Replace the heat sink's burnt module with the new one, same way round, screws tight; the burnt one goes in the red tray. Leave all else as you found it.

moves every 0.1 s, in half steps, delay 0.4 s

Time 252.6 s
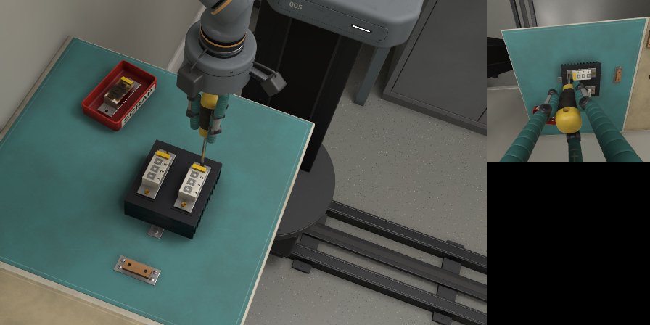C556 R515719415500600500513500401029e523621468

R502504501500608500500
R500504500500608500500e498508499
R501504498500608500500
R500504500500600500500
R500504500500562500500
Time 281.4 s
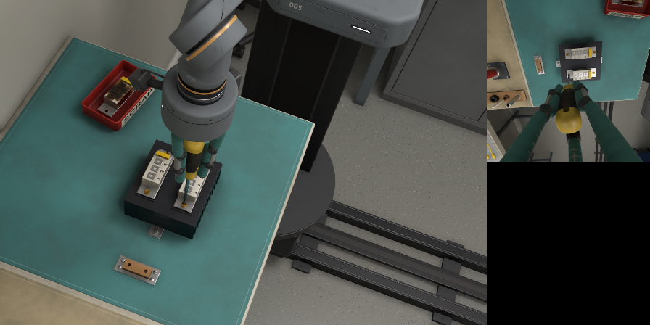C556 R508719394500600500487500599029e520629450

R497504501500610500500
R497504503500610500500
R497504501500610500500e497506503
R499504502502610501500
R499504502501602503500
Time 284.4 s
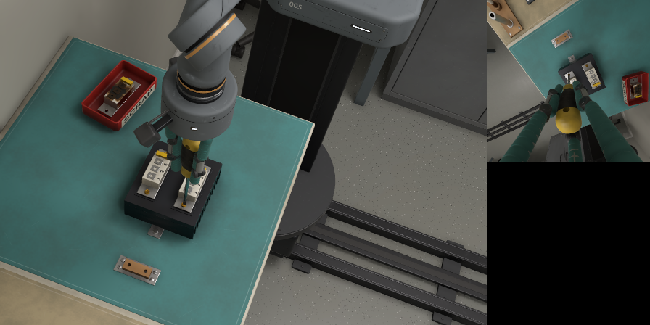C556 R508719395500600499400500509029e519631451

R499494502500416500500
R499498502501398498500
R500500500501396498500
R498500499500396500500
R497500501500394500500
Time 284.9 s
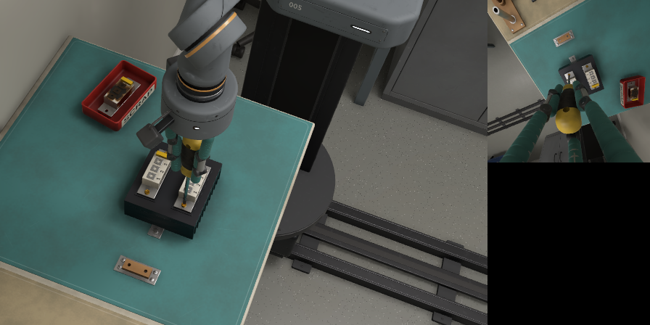C556 R508718395500600500401500485029e519630451

R499500502500394500500
R500500500500396500500e501502503
R498498499501396498500
R498498499501394498500
R498500499501394498500
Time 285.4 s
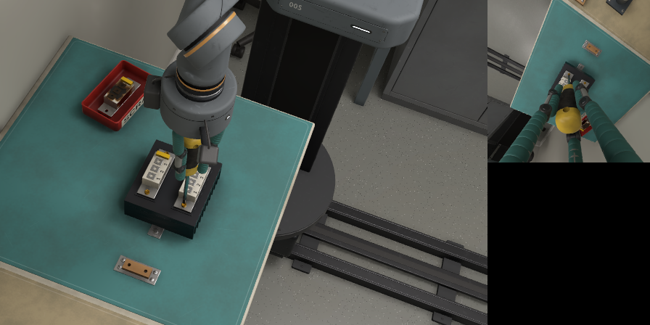C556 R508718395500600500459500409029e519629451

R498500499500396500500
R499500497500396500500
R501500498501394498500
R501500498501394498500e499502502
R500500500500396500500
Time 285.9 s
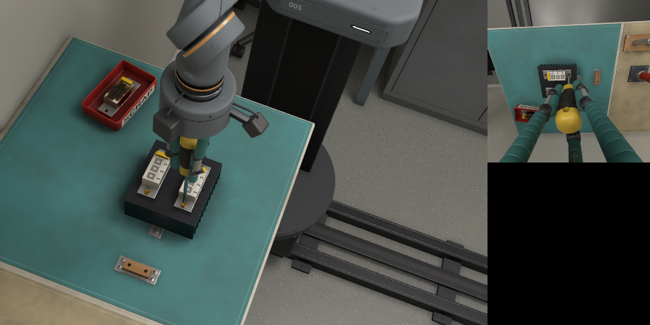C556 R508718395500600501554500416029e519629450

R500500500500396500500
R501500498501394498500
R501500498501394498500
R501500498500394500500
R502498501500394500500e500506500
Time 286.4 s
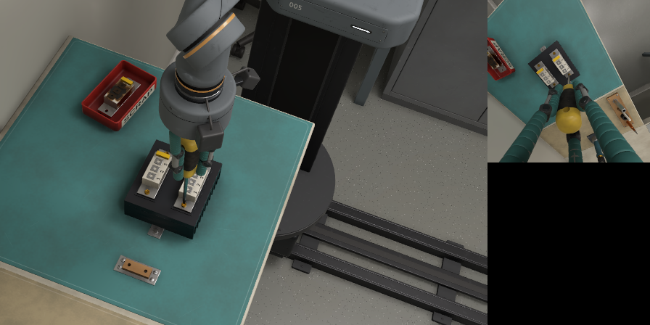C556 R507718395499600500600501500029e520628450

R502498501500396500500
R500500500501396498500
R503502499501402498500
R503506499500440500500
R500510500500486500500
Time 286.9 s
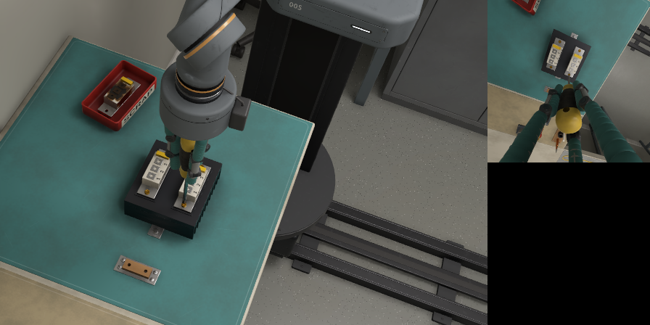C556 R508718394500600500553500585029e520629450

R499508502500540500500
R499504502500580500500
R497504501500598500500
R497504501502602501500
R497504501502604501500e498508499
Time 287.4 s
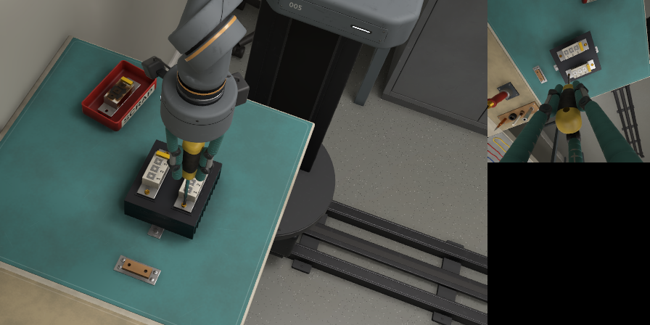C556 R508719394500600500505500600029e520629450

R499504502500604500500
R499504504500602500500
R499504502500602500500
R499504502502602501500
R499504502502596501500
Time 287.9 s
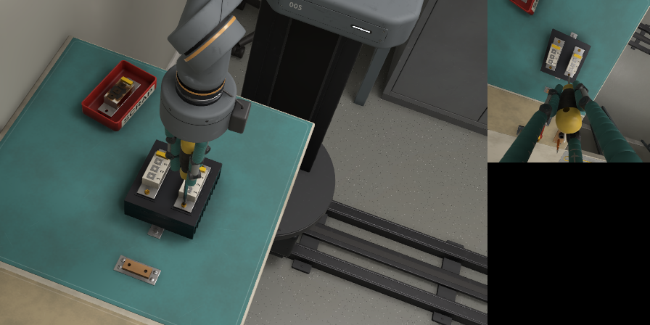C556 R508719394500600500583500556029e519629450

R499504502500560500500
R499504502500522500500
hold
hold
R500504500502546501500e498510499
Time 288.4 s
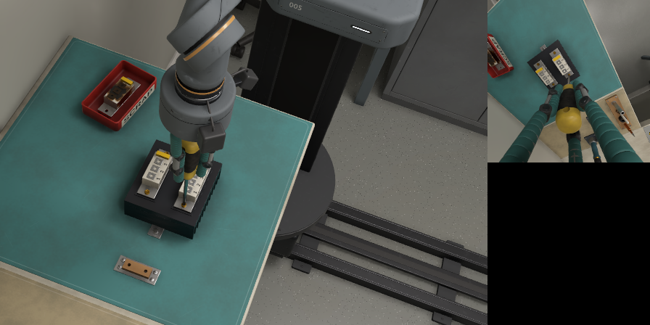C556 R508719395500600500596500471029e519629450

R499504502502592501500
R499504504500608500500
R501504503500610500500
R501504503502610501500
R502504501502610501500
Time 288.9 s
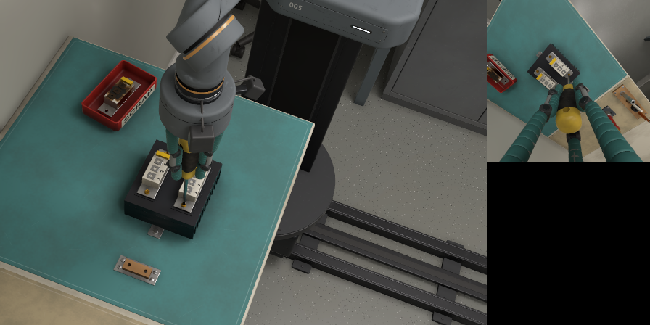C556 R508719395500600500584500446029e519630450

R502504501502610501500
R502504501502610501500e499510502
R502504501502610501500
R501504503500610500500
R502504501500612500500
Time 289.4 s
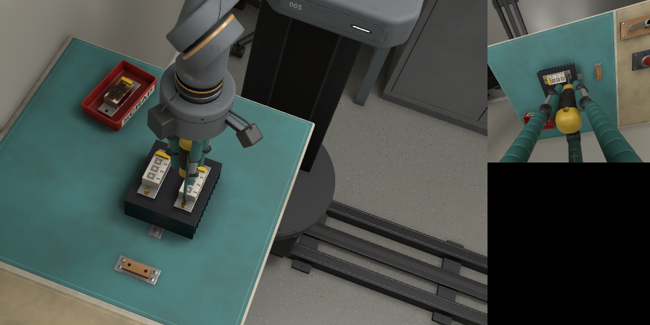C556 R508719395500600500497500400029e519629450

R502504501502612501500
R501504498502610501500
R501504498502602501500
R500504500502564501500
R500504500500524500500
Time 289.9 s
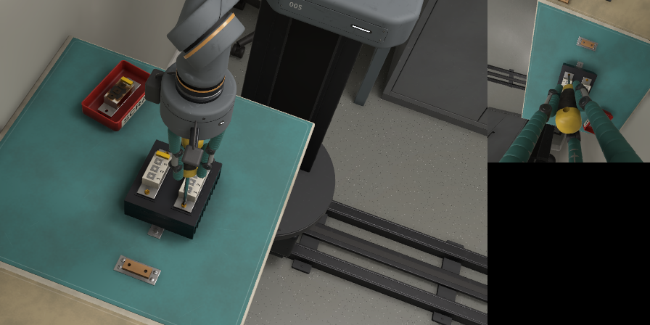C556 R508719395500600499412500452029e519630451

hold
hold
R500498500
R500492500502492501500
R500490500500456500500
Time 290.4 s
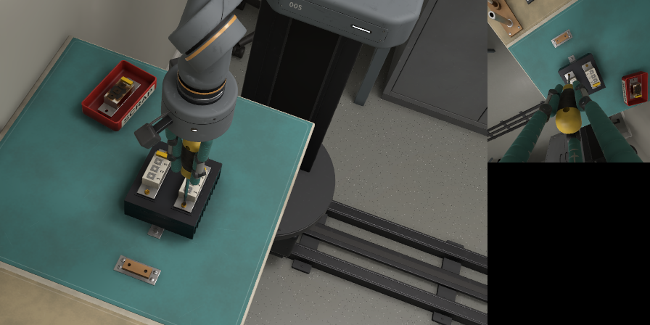C556 R508719395500600499400500509029e519630451

R499496502500416500500e500500504
R499498502501398498500
R497500501501396498500
R500500500501396498500
R500500500500396500500
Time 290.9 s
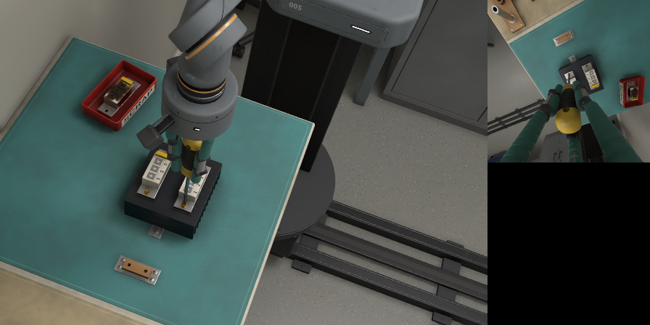C556 R508718395500600500401500486029e519630451

R497498501498394499500
R497500501498394499500e497502501
R498500499501396498500
R498500499501396498500
R498500499500396500500
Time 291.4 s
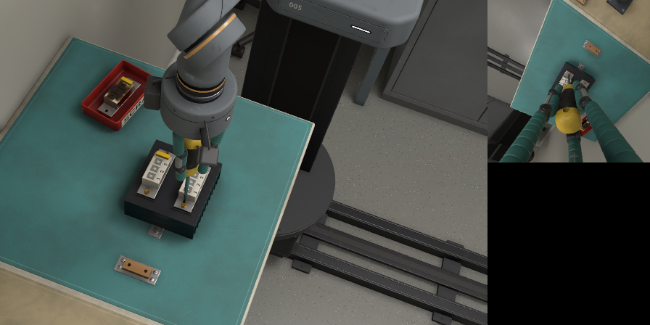C556 R508718395500600500458500409029e519629451

R500500500500394500500
R500498500500394500500
R499500497501396498500
R499500497501396498500e497506501
R501500498500394500500
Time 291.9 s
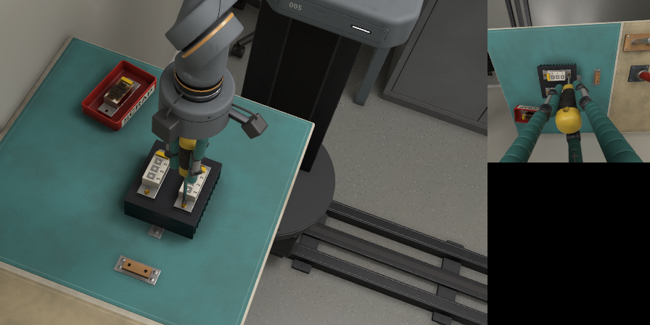C556 R508718395500600500554500416029e519629450

R500498500500394500500
R501498498501394498500
R501500498501396498500
R503502499500396500500
R502500501500394500500
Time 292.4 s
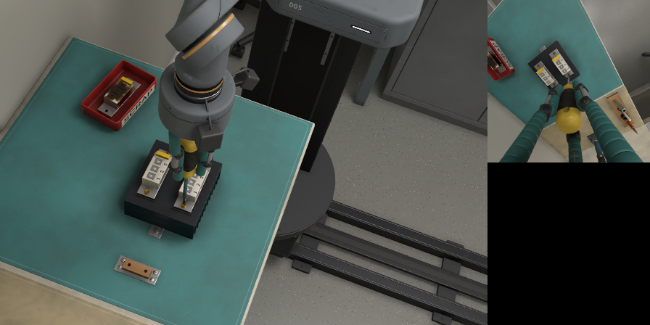C556 R507718395500600500600500501029e519629450

R502498501500394500500
R501498498500396500500e500504500
R503500499500402500500
R502506501500438500500
R500512500500486500500
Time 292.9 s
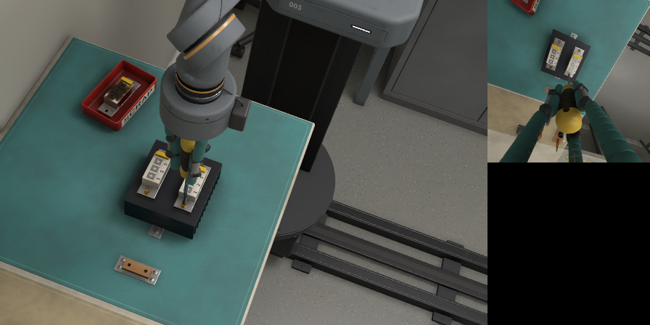C556 R508718394500600500553500585029e520628450

R500510500500542500500
R498504499500584500500
R497504501500602500500
R497504501500608500500
R497504501500608500500e496510500
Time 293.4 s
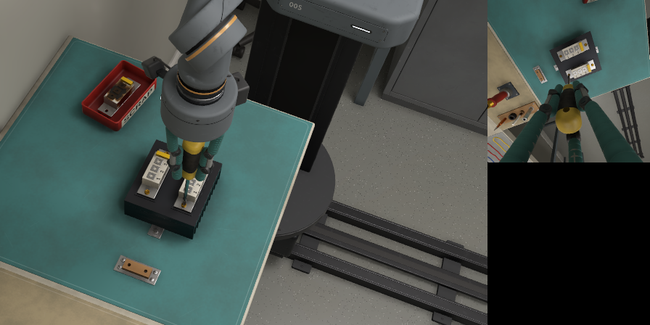C556 R508719394500600500505500600029e520629450

R497504501500608500500
R497504501500608500500
R499504502500606500500
R499504502502606501500
R499504502502608501500
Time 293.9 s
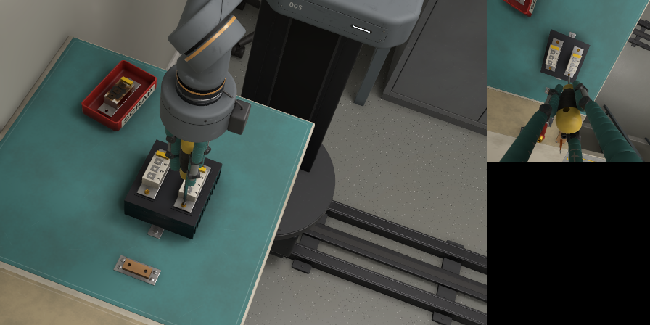C556 R508719394500600500585500553029e519630450

R499504502500608500500
R499504504500608500500
R501504503500608500500e497510503
R501504503502608501500
R501504503502606501500
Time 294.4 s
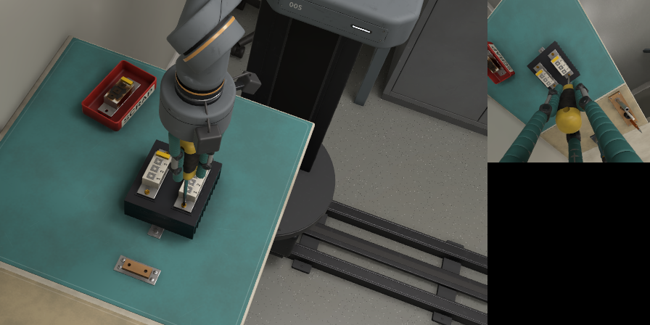C556 R507719395500600500590500457029e519629450

R501504503500608500500
R501504503502608501500
R502504501502606501500
R502504501502606501500
R502504501502608501500
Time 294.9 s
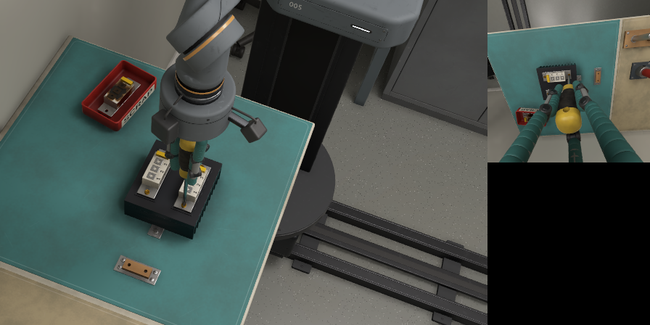C556 R508719395500600500512500401029e519630451

R502504501500608500500e497510501
R502504501500606500500
R500504500500606500500
R501504498502600501500
R501504498502564501500
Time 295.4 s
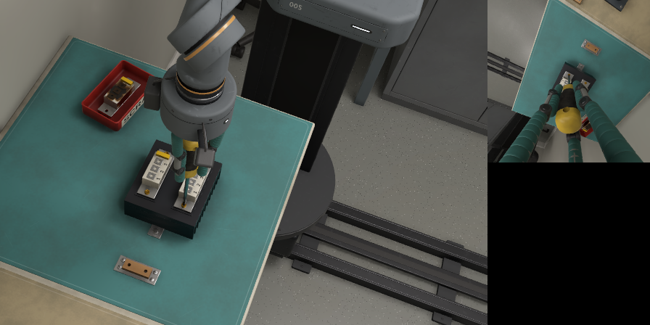C556 R508719395500600500423500437029e519631451

hold
hold
hold
R500498500
R500492500500494500500
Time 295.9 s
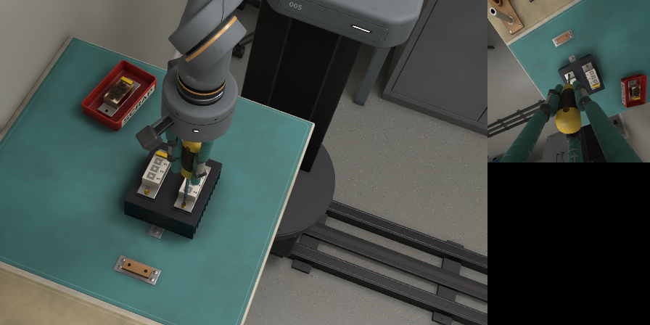C556 R508719395500600500400500509029e519631451

R499490502500458500500
R499494504501416498500
R499500502501398498500
R500500500500396500500
R498498499500396500500
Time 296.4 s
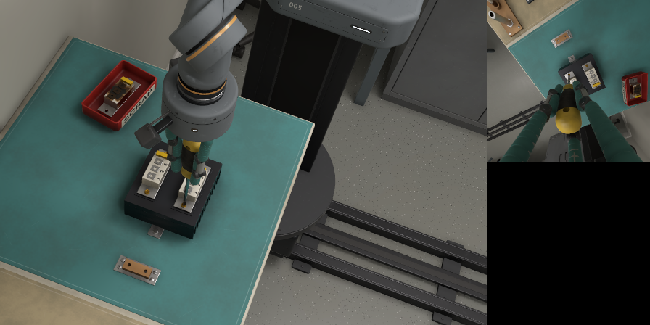C556 R508718395500600500400500502029e519630451

R497498501500394500500e498506499
R497500501501394498500
R497500501501396498500
R500500500501396498500
R501500498500394500500
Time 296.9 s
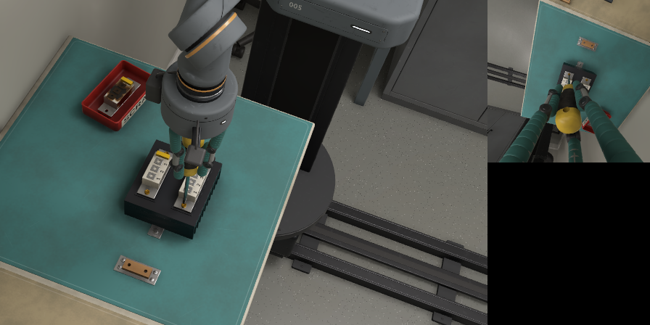C556 R508718395500600500441500419029e519630451

R498500499498394499500
R498500499501394498500
R498498499501396498500
R499500497500396500500
R501500498500394500500e500504500
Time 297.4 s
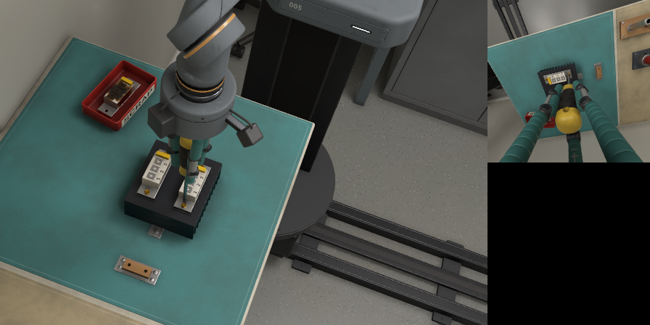C556 R508718395499600500536500407029e519629451

R501500498500394500500
R500500500501394498500
R501500498501396498500
R501500498500396500500
R503498499500394500500
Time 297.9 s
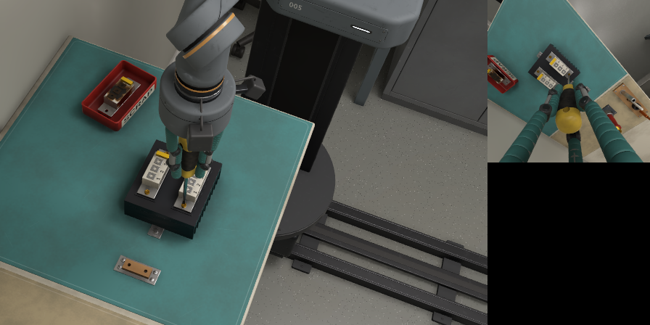C556 R507718395499600500598501481029e519629450

R502498501500394500500
R500500500500394500500e499504502
R501500498501396498500
R502500501501404498500
R503506499500438500500
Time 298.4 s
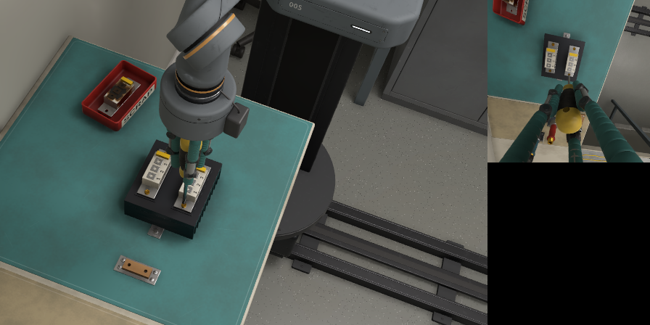C556 R508718394500600500569500572029e520628450

R502512501499486502500
R500508500500542500500
R497504501500584500500
R498504499500602500500
R497504501502606501500
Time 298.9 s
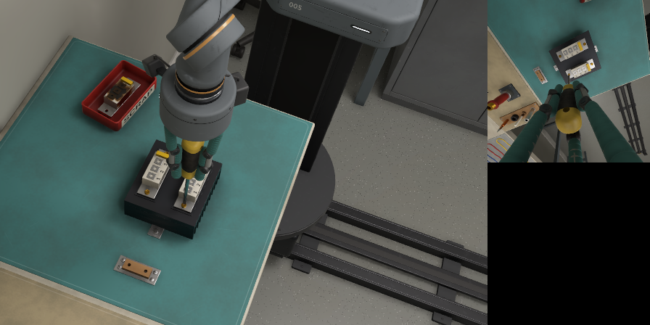C556 R508719394500600500500500600029e520629450

R497504501500606500500e496510500
R497504501500606500500
R499504504500606500500
R499504502500606500500
R499504502502608501500
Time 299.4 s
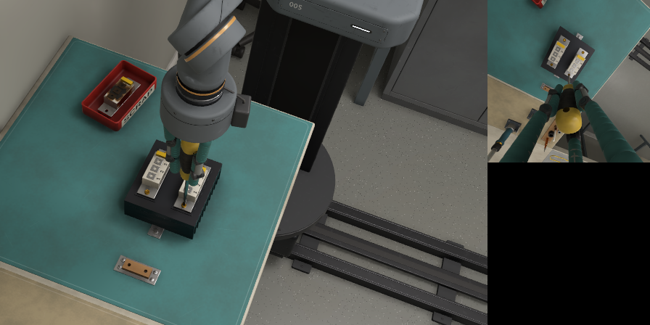C556 R508719394500600500573500569029e519629450

R499504502502606501500
R499504504500606500500
R499504504500606500500e497506503
R501504503502606501500
R501504503502608501500
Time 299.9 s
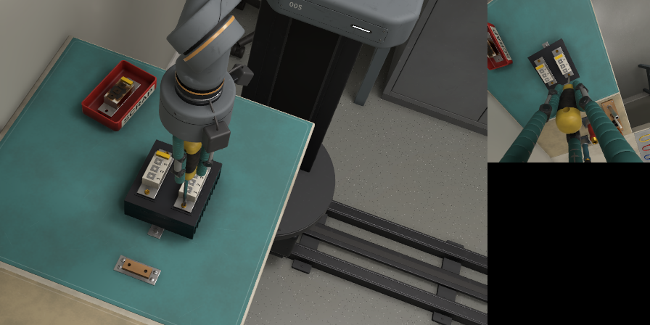C556 R508719394500600500597500475029e519629450

R501504503502606501500
R501504503500606500500
R502504501502606501500e499508502
R502504501502606501500
R502504501502608501500
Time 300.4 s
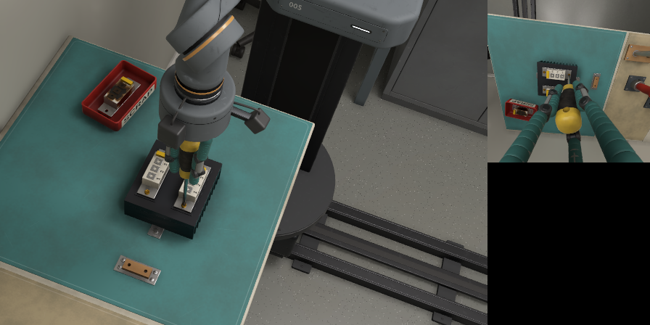C556 R508719395500600500531500405029e519630450

R502504501500606500500
R502504501500606500500
R502504501502606501500
R501504498502606501500
R501504498502598501500e499510497
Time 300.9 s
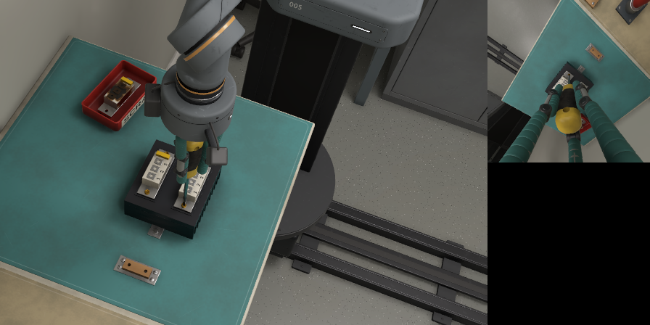C556 R508719395500600500437500423029e519630451

R500504500500562500500
hold
hold
hold
R500496500
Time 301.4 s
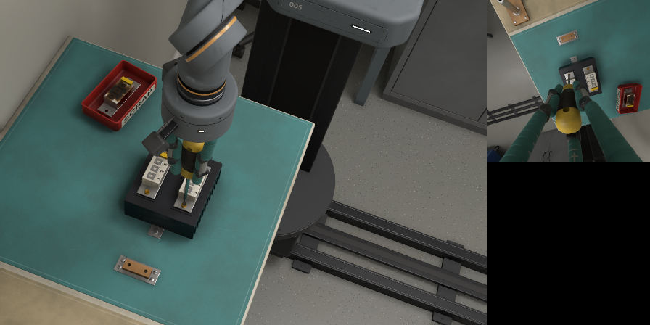C556 R508719395500600500400500505029e519631451

R500492500502494501500
R499492502500456500500
R499494502501416498500
R499498502501398498500
R500500500500396500500
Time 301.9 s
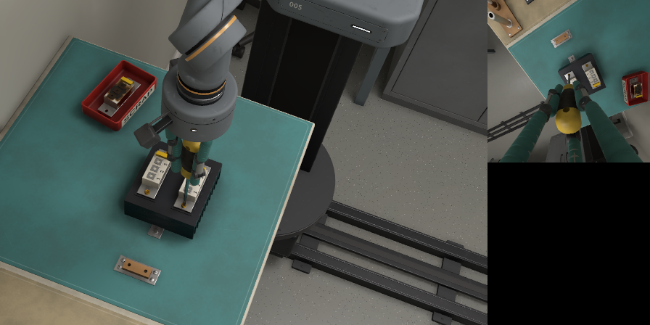C556 R508719395500600500400500508029e519631451

R499500502500396500500
R497498501500394500500e499502502
R497500501501394498500
R497500501501396498500
R499500497499396497500
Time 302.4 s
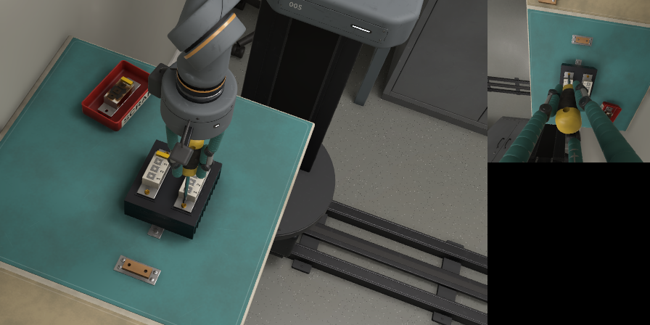C556 R508718395500600500426500433029e519629451

R499500497501394498500
R498500499500394500500
R500500500500396500500
R500498500500396500500e500504500
R498498499501394498500
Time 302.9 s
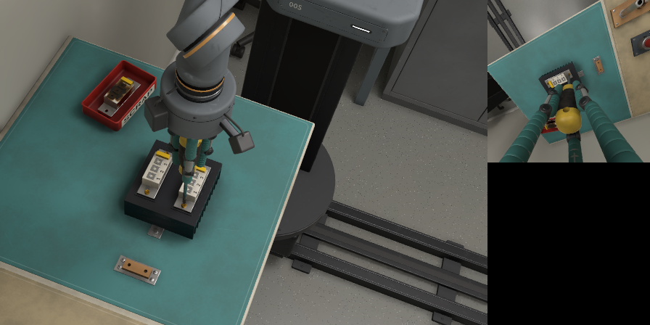C556 R508718395500600500517500401029e519629450

R498500499501394498500
R501500498501396498500
R501500498500396500500
R501500498500394500500
R503500499500394500500
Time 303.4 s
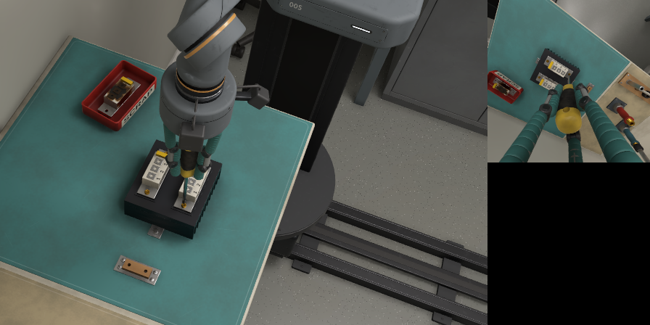C556 R507718395500600500592500461029e519629450

R503500499501394498500
R501500498501396498500e498506499
R501498498500396500500
R502498501500394500500
R502500501500402500500
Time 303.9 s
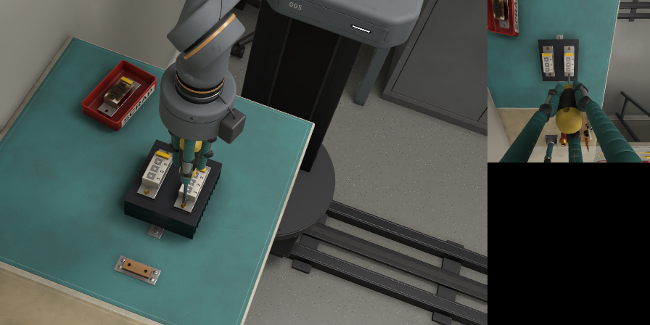C556 R508718394500600500582500557029e520628450

R500508500500440500500
R500512500500486500500
R500508500500540500500
R500504500500584500500
R498504499500604500500
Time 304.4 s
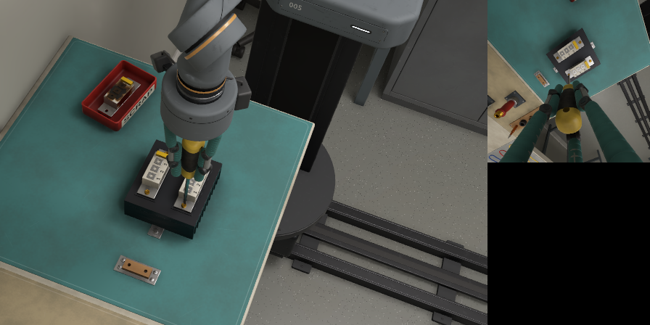C556 R508718394500600500503500600029e520629450

R497504501500608500500e496508500
R497504501500608500500
R497504501500606500500
R499504502500606500500
R499504502502606501500
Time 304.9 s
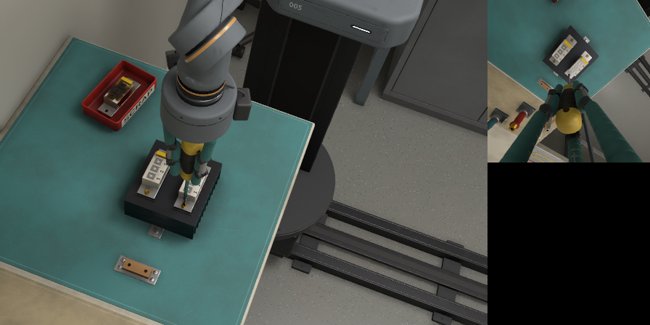C556 R508719394500600500558500582029e520629449

R499504502501606503500
R499504502499608502500e499508504
R499504504500608500500
R499504504500608500500
R499504502502606501500
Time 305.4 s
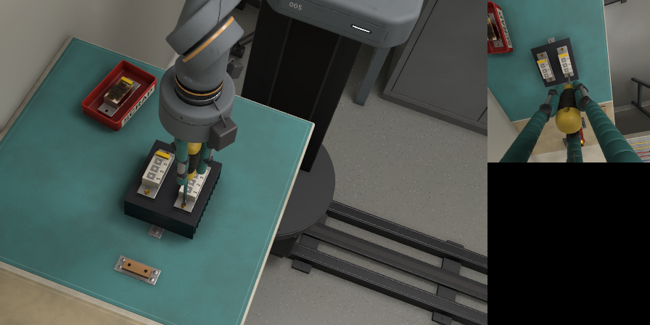C556 R507719394500600500600500496029e519629449

R501504503502606501500
R501504503501606503500
R501504503501606503500
R502504501502606501500
R502504501500606500500e498508499
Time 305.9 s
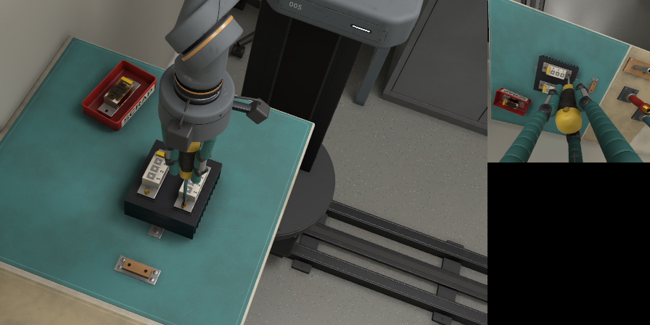C556 R508719395500600500550500413029e519630450

R502504501500608500500
R502504501500606500500
R502504501502606501500
R501504498502606501500
R501504498502606501500e499510497
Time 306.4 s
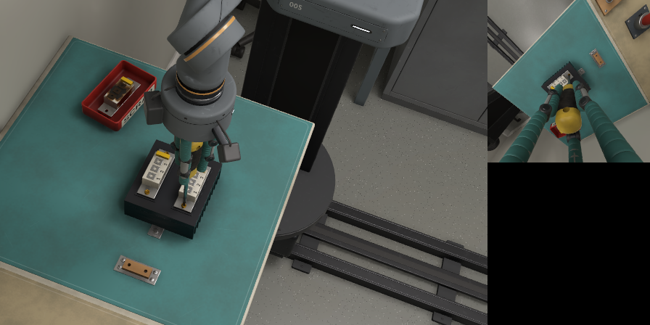C556 R508719395500600500453500412029e519630451

R500504500500598500500
R500504500500562500500
hold
R500504500502504501500
hold
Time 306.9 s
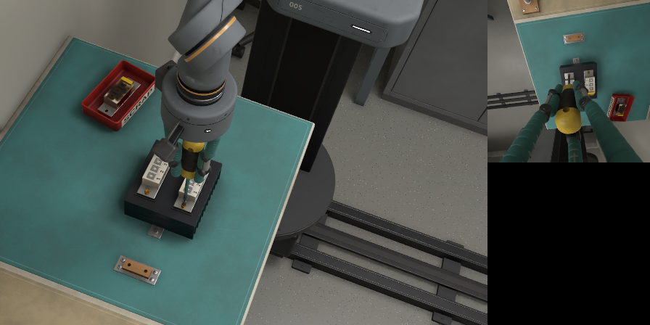C556 R508719395500600500400500491029e519631451

hold
R499496502
R500492500500494500500
R500492500500456500500
R499494502501416498500
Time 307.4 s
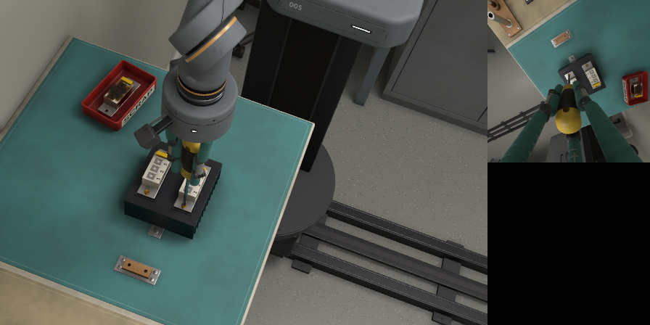C556 R508720395500600500400500509029e519631451

R499498502501398498500
R499500502500394500500
R499500502500394500500
R499500502500394500500e500502500
R498500499500396500500
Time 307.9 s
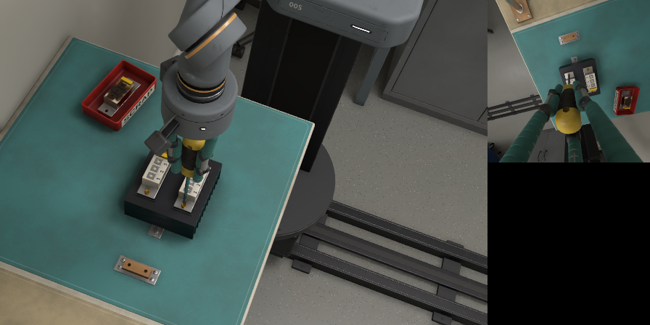C556 R508718395501600500406501467029e519630451

R498500499501396498500
R498498499501394498500
R498500499501394498500
R498500499500396500500
R498500499500396500500
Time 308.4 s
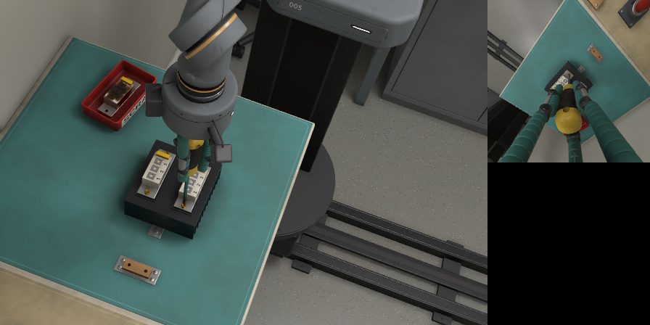C556 R508718395500600500477500403029e519630450

R498498499501394498500e497504501
R501500498501394498500
R501500498501396498500
R501500498500396500500
R501500498500394500500
